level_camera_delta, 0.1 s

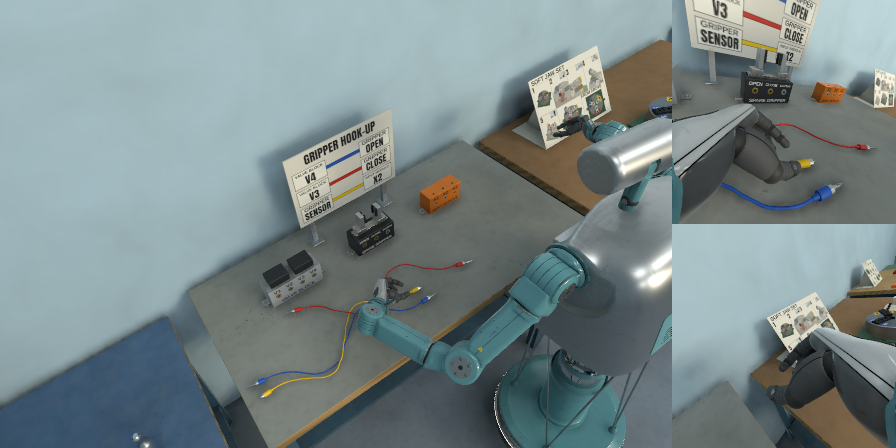R 644 1070 1384, -69 57 44, 54 -1 84, 15, tips 15 26 124, 15 68 125, 6 44 74. L 46 1256 895, 74 58 35, 42 0 -91, 15, tips 15 -26 124, 15 -67 125, 6 -44 74. Base. Camera 1301, -10 72 69, 99 14 0

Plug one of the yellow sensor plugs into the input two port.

R500500500t500500500i500500500m500501500 L524515511500501499499t500500499i500500500 B500500500
